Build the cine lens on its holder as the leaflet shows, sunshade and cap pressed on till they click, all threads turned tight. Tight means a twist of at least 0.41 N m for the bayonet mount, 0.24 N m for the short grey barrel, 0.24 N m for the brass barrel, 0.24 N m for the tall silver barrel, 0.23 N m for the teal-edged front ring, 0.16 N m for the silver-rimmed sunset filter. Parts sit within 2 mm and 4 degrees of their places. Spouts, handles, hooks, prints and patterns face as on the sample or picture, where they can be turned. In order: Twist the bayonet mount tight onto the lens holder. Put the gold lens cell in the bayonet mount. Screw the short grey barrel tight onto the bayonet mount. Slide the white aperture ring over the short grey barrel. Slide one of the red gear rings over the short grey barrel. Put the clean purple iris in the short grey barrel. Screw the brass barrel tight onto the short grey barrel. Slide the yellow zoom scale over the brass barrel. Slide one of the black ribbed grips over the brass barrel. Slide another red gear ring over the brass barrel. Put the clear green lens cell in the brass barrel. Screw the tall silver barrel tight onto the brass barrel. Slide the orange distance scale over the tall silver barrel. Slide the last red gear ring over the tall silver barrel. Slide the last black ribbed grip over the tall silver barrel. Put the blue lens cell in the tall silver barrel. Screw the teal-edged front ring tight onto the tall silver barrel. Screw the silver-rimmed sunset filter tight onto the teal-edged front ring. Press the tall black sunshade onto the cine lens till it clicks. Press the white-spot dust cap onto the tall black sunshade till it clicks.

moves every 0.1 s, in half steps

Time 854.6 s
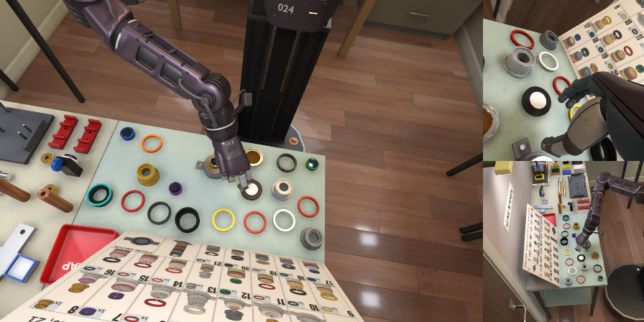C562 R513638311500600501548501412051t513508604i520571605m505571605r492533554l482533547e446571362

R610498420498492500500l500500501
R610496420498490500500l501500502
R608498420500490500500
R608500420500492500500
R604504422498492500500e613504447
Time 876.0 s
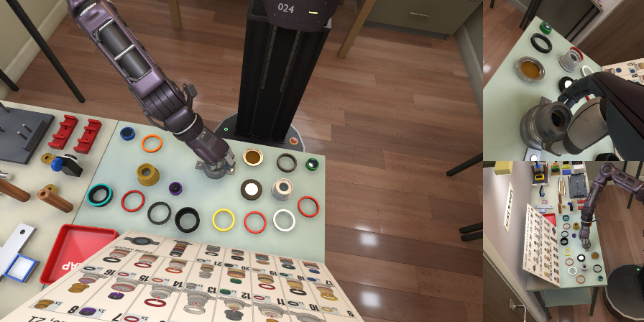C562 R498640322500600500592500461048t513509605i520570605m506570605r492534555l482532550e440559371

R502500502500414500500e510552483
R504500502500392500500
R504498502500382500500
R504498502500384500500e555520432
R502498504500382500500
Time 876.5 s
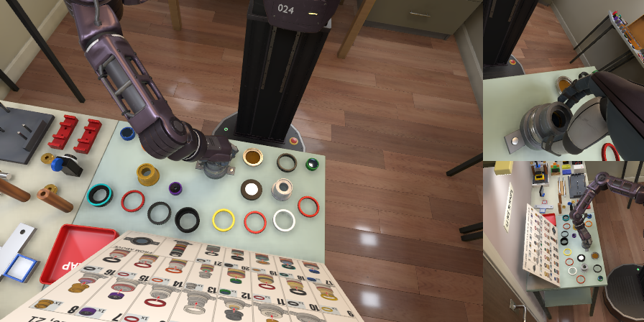C562 R498640323500600500588500547048t513509605i520570605m506570605r492534555l482532550e447568361

R502498504500384500500e571486430
R502500504500384502500e581466427
R500500502500394502500
R500500502500412502500
R498496502500442502500e555454468
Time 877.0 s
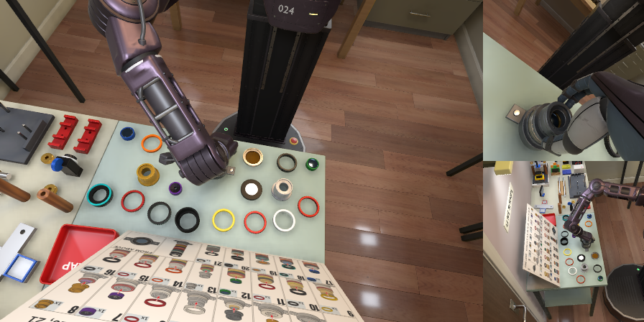C562 R498640323501600500523499597048t513509605i520570605m506570605r492534555l482532550e464563346

hold
hold
hold
hold
Rt500505500i500495500m500495500
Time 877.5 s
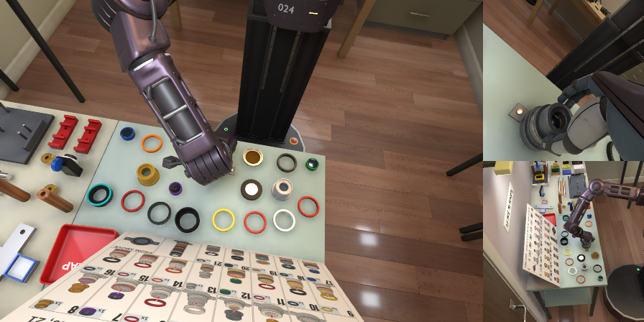C562 R498640323500600500517500599048t513509605i520570605m506570605r492534555l482532550e468559344

R504500502498502500500
Rt500505500i500495500m500495500
R502498502500502500500t500499500i500495500m500495500
Ri500495500m500495500
Ri500494500m500494500
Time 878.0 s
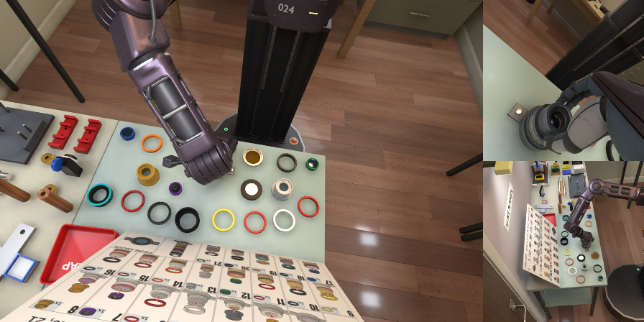C562 R498640323500600500518500598039t513510605i520562606m506562606r492534555l482532550e468559344

Rt500505499i499498499m500498499
R500500500500504500500t500510499i499497499m499497498r500500498l500500498
R500500498500526500500t500512499i499496499m499496498
R502498500500556500500i499495499r500500497l501500498
R502498500498588500500t501510499i499493499m500494499l501500498
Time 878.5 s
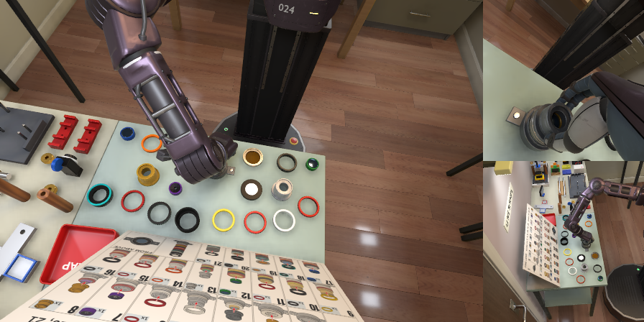C562 R498640323500600500541500591037t512513605i520562605m505563605r492534553l483532548e465560346

R502500500500606500500r500500498e422524557
R502500500500618500500r499500498l500500498
R502498500500622500500
R502498498500620500500r500500498l500500498e423514583
R500500498500618500500
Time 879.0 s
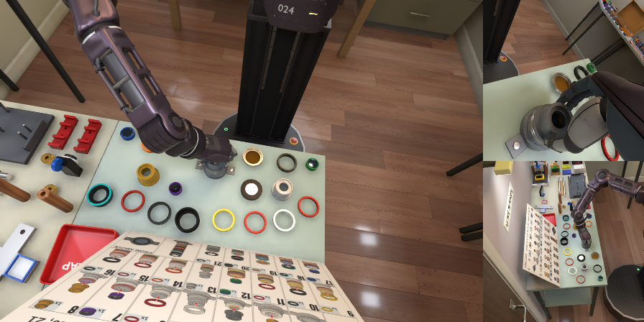C562 R498640323499600500598500518036t512513605i520562605m505562605r492534550l482533545e447563361

R500500500498612500500t502510499r500501498l500501498e447498570
R500500500498604500500
R500500500498586500500e494446515
R500498500500560498500
R500498500500542500500r500501499l500501499e518444484
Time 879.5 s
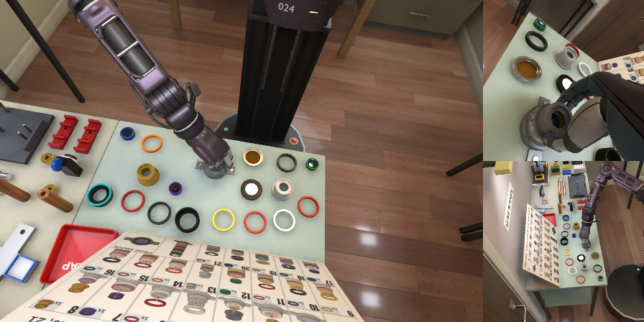C562 R498640322500600500586500449036t513513605i520562605m505562606r492534548l482534544e441556370

R500500502500534500500e508472495
R502500504500532500500
R502500502500532500500
R500498502500532500500
R500498502500536500500
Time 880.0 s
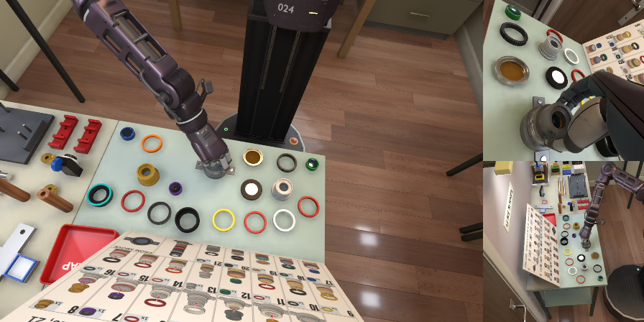C562 R498640322500600500570500428036t512513605i520562605m505562606r492535548l482534543e438559373

R500500502500548502500
R498500500500558502500
R498498500500546500500
hold
hold
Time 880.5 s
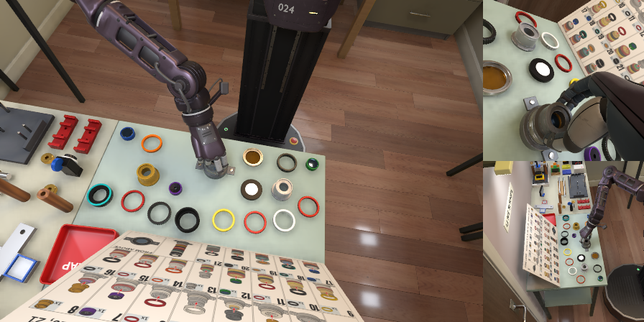C562 R497640322500600500544500410036t513513605i520562605m505562606r492535548l482534543e436568378

hold
R500500502500522502500
R500498502500548502500
R500500502500574500500e514528478
R500500502500586500500
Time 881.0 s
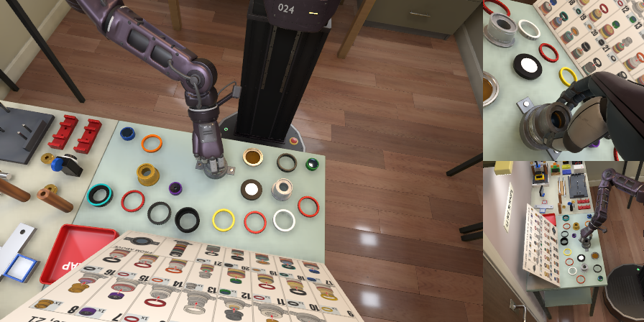C562 R497640322500600500512500401036t513513605i520562605m505562606r492535548l482534543e437572376

R500498502498584500500
R500498502500568500500e530518459
R500498502500542500500t499510498r500501499l500501500
hold
hold
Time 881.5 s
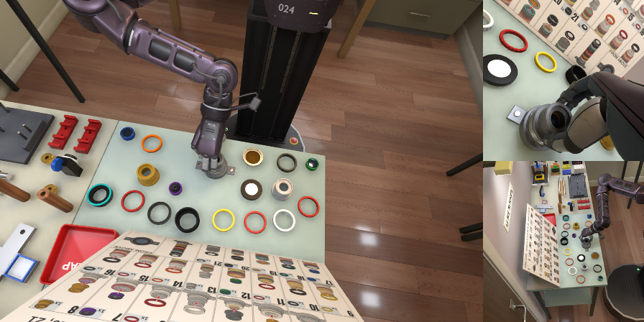C562 R497640322501600500472500404037t513513604i520562605m505562606r492536547l482535543e442576368

R500498502500500502500
hold
hold
hold
R502498502500500500500t501518497i499490498m500491497r500500501e504494496
R502498502500502500500t502529492i498484496m500486495e503490494
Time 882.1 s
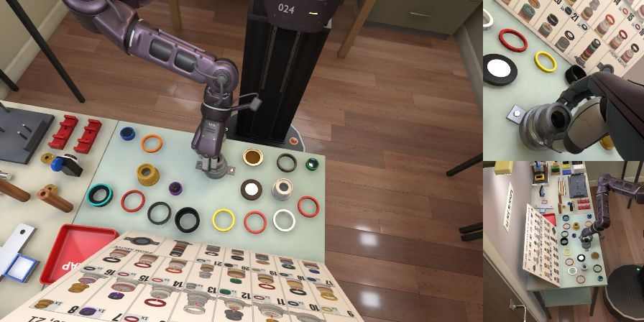C562 R497640322500600500472500404036t513513604i520562605m505562605r492536547l482535543e443576368

Rt502531491i498483495m500485494e502492496
R500498502500504500500t503532490i498482495m499484494r499500499
R502498504500520500500e521466468
R504498504500538500500e547424433
R502498502500550500500
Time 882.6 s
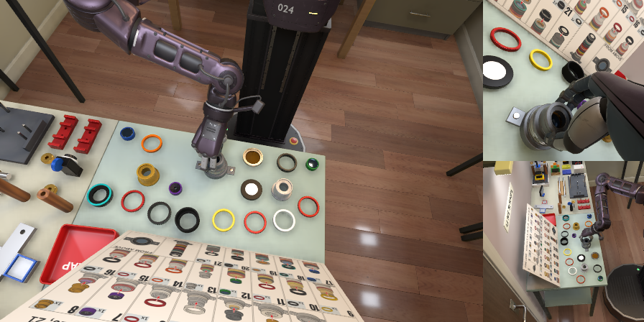C562 R497640323501600500464500407034t512514604i521561605m505561605r491536547l482535543e447569361

R500498502500550502500e578410425
R500498502500534502500
Re532468476
hold
hold
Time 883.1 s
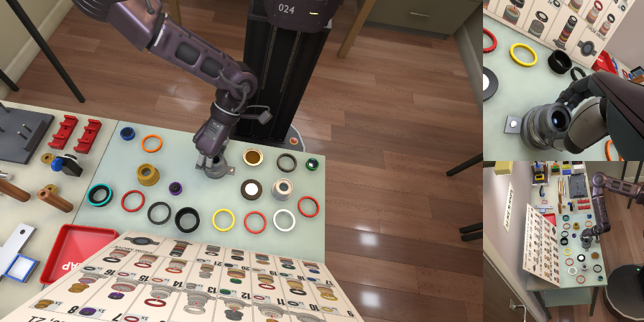C562 R497640323500600500440500420034t512514604i521561605m504561605r491536547l482535543e457557351

R500498502
Rt502517497i498491498m500492498
R500498502500498500500t499500500i500499500m500499500
Rt500498500i500502500m500502500
Rt500496500i500504500m500504500
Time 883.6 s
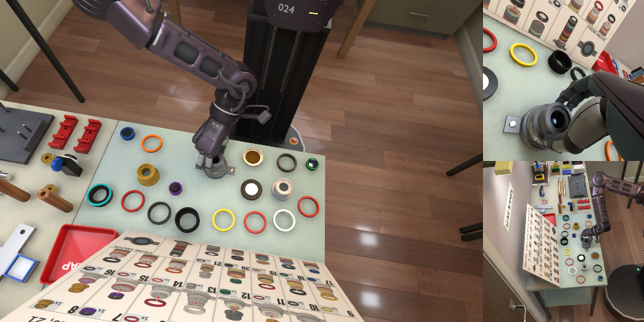C562 R497640323500600500441500420039t513511605i521563606m505563605r491536547l482535543e457557352

R502498502500486500500t500494500i500508500m500509500r500500501l500500501
R502498502500460500500i499507500m500507500r501497503l501498504
R504500500500430500500t500498500i499504500r500498505l500499503e452496543
R504500502500404500500t500501500m501501500r500499503l501498504e422518577
R502500502500388500500t500502500r500500502l500499503e412532598
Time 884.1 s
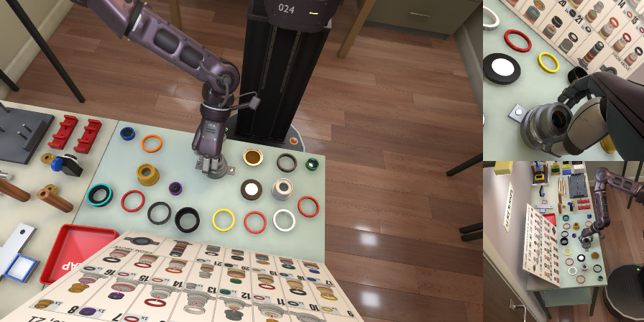C562 R497640323500600501486501401050t512507605i520570605m505570605r491534551l482533547e449557359

R500498502500382500500r500500502e420532601
R502498500500382500500e450514574
R506498499500380498500r500500502l501500501
R506498497498398496500r500500502l501500501e516436484
R502496496498432498500e525444473
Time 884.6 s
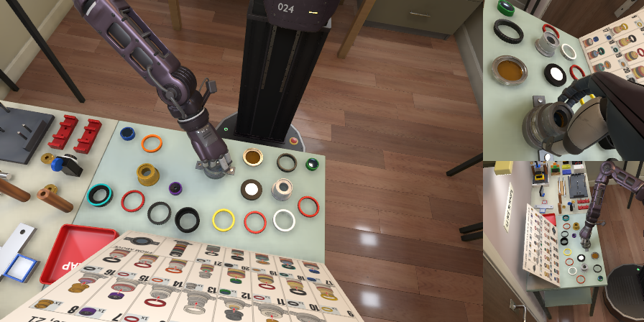C562 R498641323500600501570501429049t512508605i520570605m506570605r492534554l482533549e440555371

R502496496498458500500r500500502l500500501e514472484
R500498500498466500500r500500501e505496493
R502498500500468500500
R504500500500468500500
R506498501500468500500
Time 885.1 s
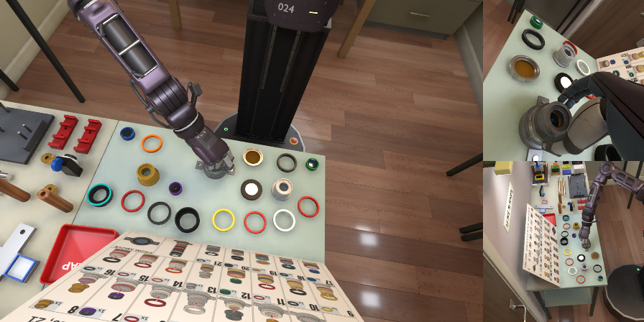C562 R498640322500600500587500451049t512508605i520570605m506570605r492534555l482533550e442554369

R502500504500460500500e479564524
R502500504500436500500
R500500502500408500500
R504498502500390498500
R506498501500384500500e547526436
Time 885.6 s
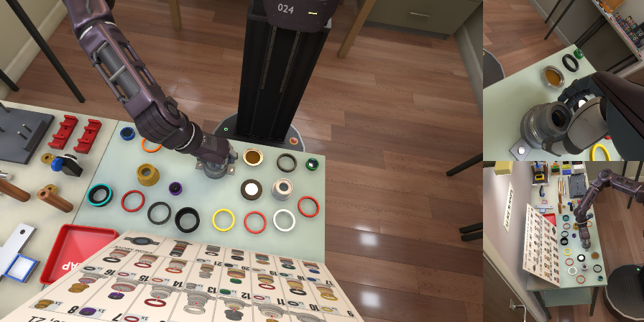C562 R498640322500600500599500514049t512508605i520570605m506570605r492534555l482533550e442568368

R504500504500380500500e560510425
R502498504500380500500e568494424
R502498504500382500500e578472423
R500498502500384502500e586454424
R500500502498398502500
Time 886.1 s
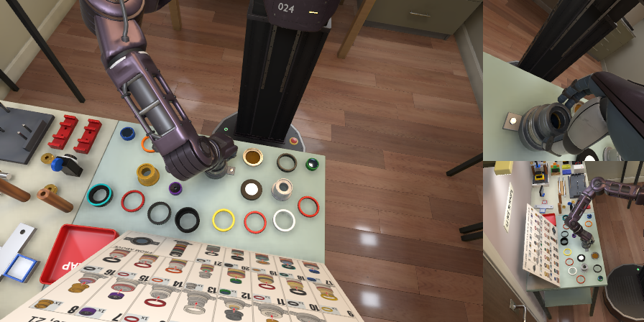C562 R498640323501600500544499590049t512508605i520570605m506570605r492534555l482533550e458565350

R498498502498420502500
R498498502498452502500e545464473
hold
hold
hold
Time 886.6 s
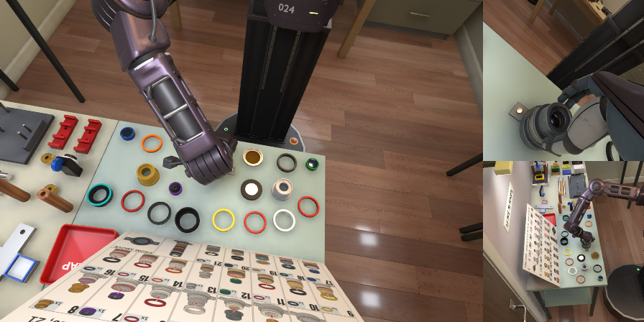C562 R498640323500600500516500599049t512508605i520570605m506570605r492534555l482533550e468559344

R502500502500502500500t500505500i500495500m500495500
R502500502500504500500
Ri500495500m500495500
Rt500504500i500495500m500495500
Rt500499500i500494500m500495500
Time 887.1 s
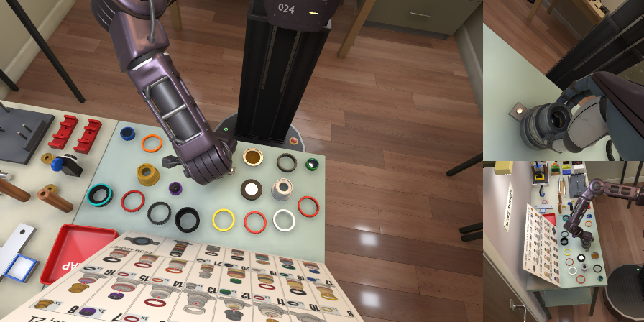C562 R498640323501600500518500598039t512512605i520564606m506564606r492534555l482533550e467559344

Ri500497500m500499500
Rt501505499m500498499
R502500500500504500500t501511498i499497499m500497498r500500498l500500498
R502500500500522500500t501512498i499495498m500495498l501500498
R502498502500546500500i499493499m500493499r500500497e477500513
R502498502500572500500l501501498
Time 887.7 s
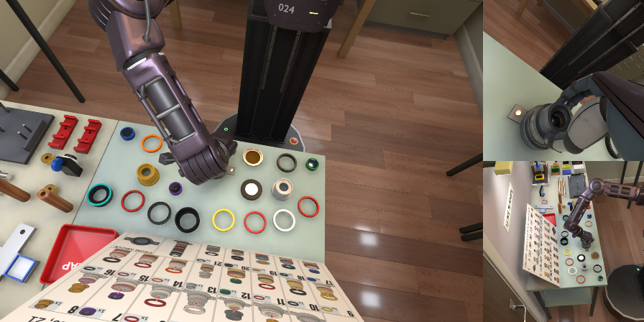C562 R498640323500600500531500595037t512514604i520563605m506563605r492534553l482533548e465560346

R502498502500590500500t501510499i499493499r500500498l501500498e435516545
R502498500500600500500r500500498l500500498
R502498500500602500500e417536569
R502498500500602500500t502511499r500500498l500500498
R500498498500600500500
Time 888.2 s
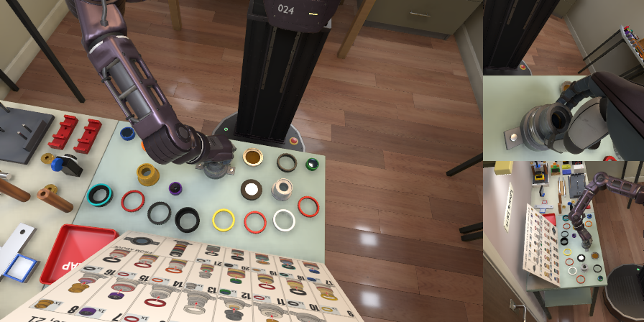C562 R498640323500600500590500544036t512513604i520562605m506562606r492533551l482533546e449565359

R500498498500602500500r500500498l500501498
R500500500500600500500e454494559
R500500500498588500500e463498552
R500498500498570500500m499494498r500501499l500501499e474500539
R500498500500542500500
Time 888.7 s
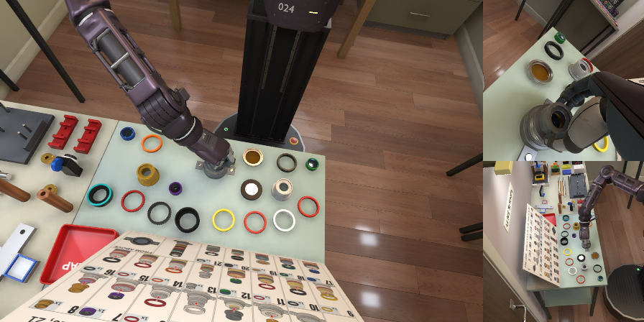C562 R498640322500600500596500471036t512514604i520563605m506563606r492534548l482534544e439564372

hold
hold
Rr500501499
hold
R500500500500512500500
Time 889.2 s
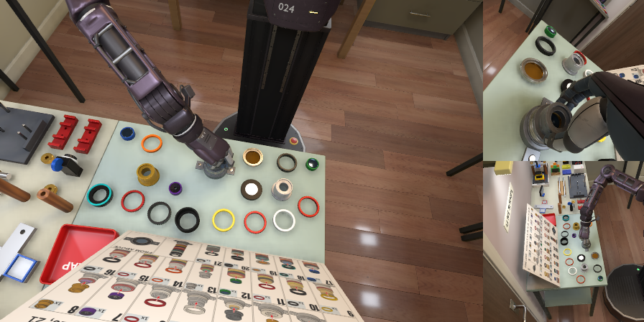C562 R498640322500600500593500463036t513514605i520563605m505563605r492535547l482535543e439563373

R500500500500536502500e491498513
R500500502500556502500
R500500502500564500500
R500498502498552498500
R500498500498532500500e487538528
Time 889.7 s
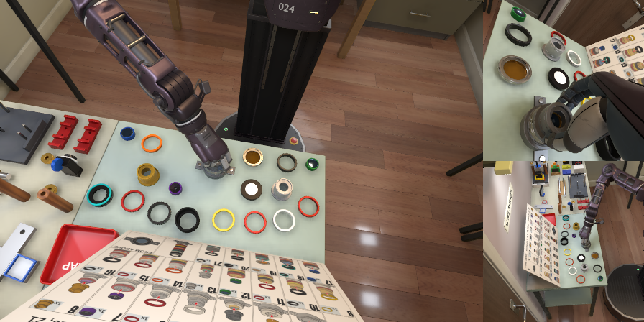C562 R498640322500600500572500431036t513514605i520563605m505563605r492535547l482535543e437564376

hold
hold
hold
R502500502500516500500
R500500502500534500500t500510498r499501500
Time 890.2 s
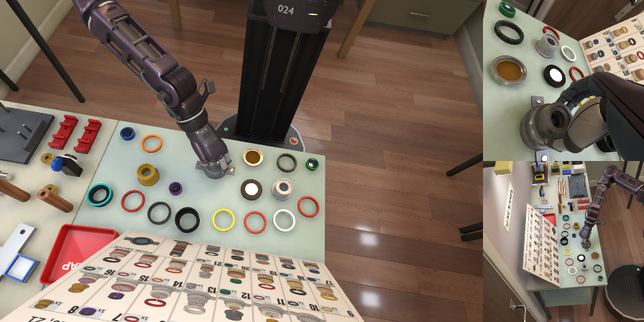C562 R498640322500600500566500425036t512514605i520563605m505563605r492535547l482535543e436568378

R500500502500552500500
R500498500500562500500
R500498500500562500500
R498498500500552500500t505510499
R500498500500532500500
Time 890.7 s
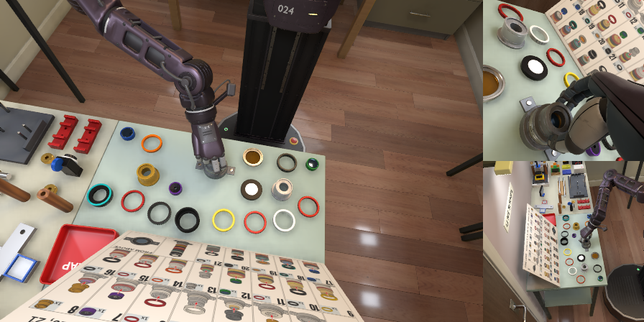C562 R497640322500600500527500404036t508514604i521563605m505562605r491536547l482535543e436576379

R502498502500514500500
Rt507510499i498493499
hold
Rt508510499m500496499
Rt509518497i498489498m500492498
R504498502500504500500t510528492i497484496m500487496
Rt510530491i497482495m500486495
Rt511532490i497481495m500485495
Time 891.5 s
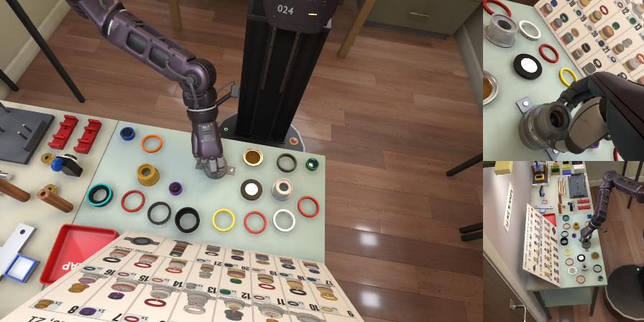C562 R497640322500600500521500402034t509515604i520562605m505560605r491536547l482535543e436577379

R504498502500510502500
R504498504500526502500
R504498504500540500500
R502498504500546500500
R504498504500540500500t513532490e516512478
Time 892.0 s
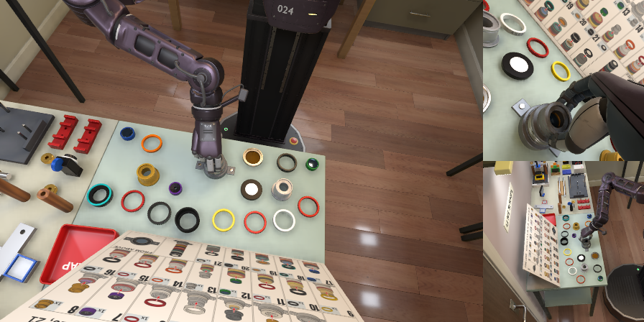C562 R497640322500600500500500400033t507515604i520562605m506560605r491536547l482535543e438579376

hold
R504498502t514532489i497481495
hold
Rt515532489
R504498502500506500500t516534488i497480494m499484494
R504498502500524500500t516536486i497479493e510502483
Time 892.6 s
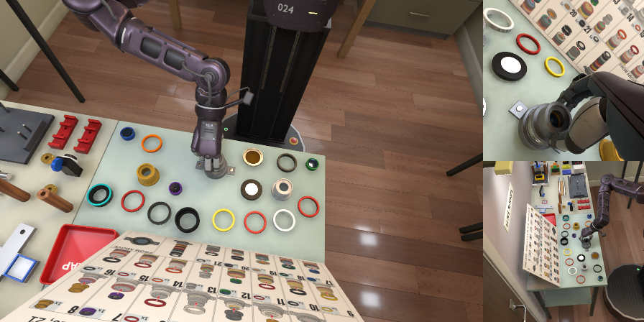C562 R497640322500600500490500400033t508515604i521562605m506560605r491536547l482535543e439580374

R504498502500540500500m499483493e517496468
R504498502500534500500t517536486i496478493
R502498502
R504498502500506500500t520536486
hold
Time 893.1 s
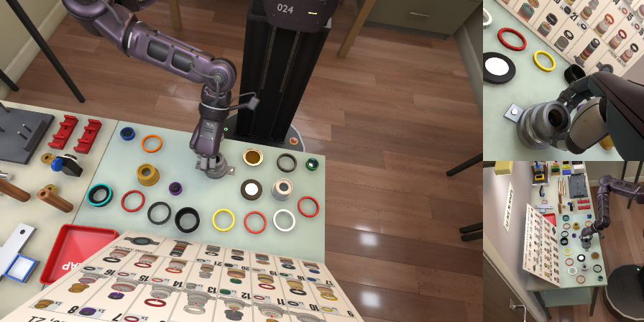C562 R496640323500600500473500404031t507516604i521561605m505558604r491536547l482535543e442579370

Rt519536485m499486495
Rt511519496i497489498m500493498
R510496501t499500500i500499500m501500500e503490492
R510494501t500498500i500502500m501503500e503484490
R508492501t501496500i500504500m500504500e503480490
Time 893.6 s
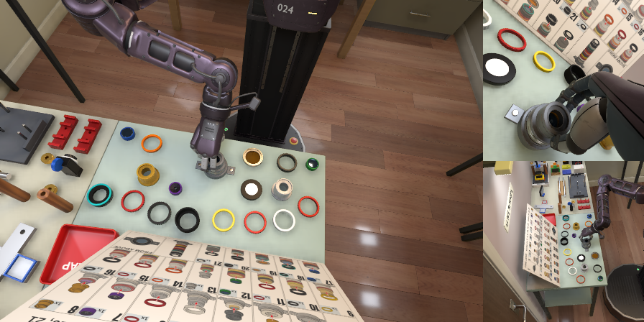C562 R497640322500600500472500404036t505514604i521563606m505561605r491536547l482535543e442578369

R506488501t504490500i500510500m500510500r500500501l500500501e499480494
R504480502t507483500i499516500m500518500r500499504l500499503e499474494
R500472502t505488500i499510500m500514500r500499503e500470496
R500462500t504495500m500507499r500499505l501498504e498460496
R509464493500496500500t502501501m501500500r500500503l500500503e503460490
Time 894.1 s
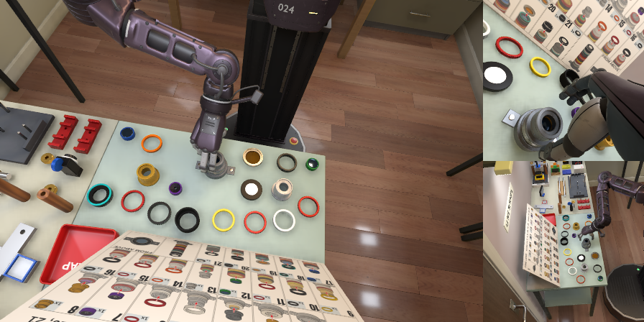C562 R497634322500600500472500404065t512500604i520577606m505578605r491535552l482533547e442572368

R526476483500486500500t501502500m500499500
R548488465500472500500t500502500r500500502l500500501
R570496444500460500500l501500501
R589498428500450500500e554488440
R600500423500444500500
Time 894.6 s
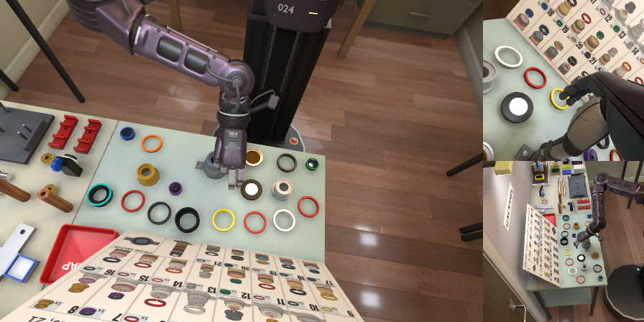C562 R512632311500600500501500400062t512502604i520577606m505577605r491535554l482534549e449567358

R602506420500442500500r500499501l500499501
R602516422500442500500
R596534425498442500500e577510445
R589554432498446498500e579516451
R572562444498452498500e576528460
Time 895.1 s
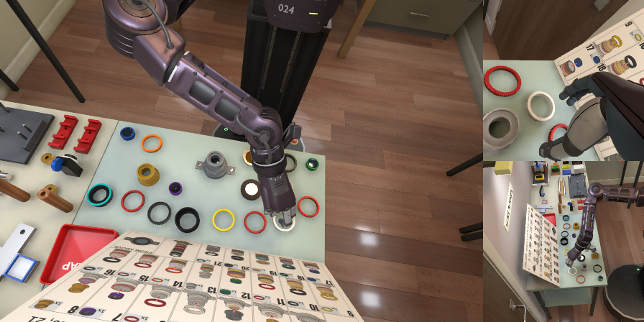C562 R534640293500600500546501411062t512502604i520577606m505577605r491534555l482533550e467568344

R550558462500464498500e557528474
R528542479498476500500
R511524493
hold
R502500502500500500500
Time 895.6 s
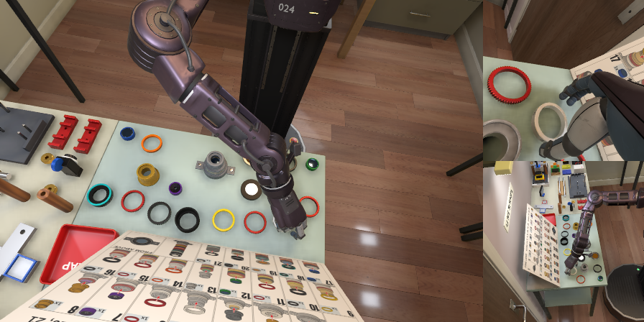C562 R539647289500600500558500419062t512502604i520577606m505577605r491534555l482533550e476572341

hold
hold
R502508502
R502516502
R502518502
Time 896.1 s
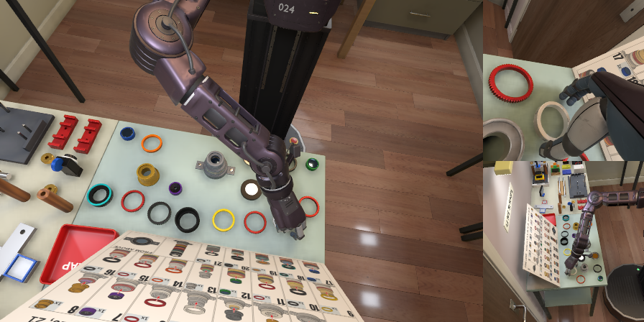C562 R539649289500600500558500419062t512502604i520577606m505577605r491534555l482533550e476573340

R502514500
hold
hold
hold
R502500502t500506500i500497499m500495500
R502502502
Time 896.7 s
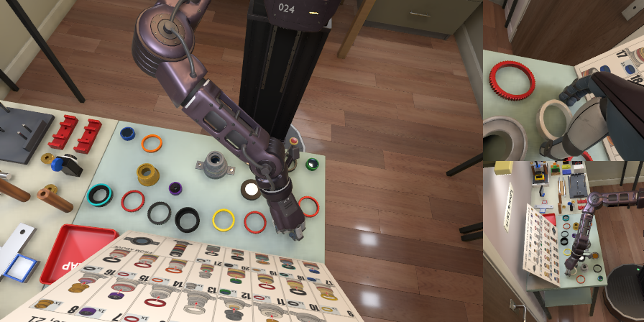C562 R539650289500600500558500419057t512505604i520575605m505575605r491534555l482533550e477574341

Rt500506500i500496500m500495500
Rt500505500i500494500m500495500
Rt500505500i500494500m500495500
Rt500500501i500495500m501500500
Rt500505500i499499500m500499500
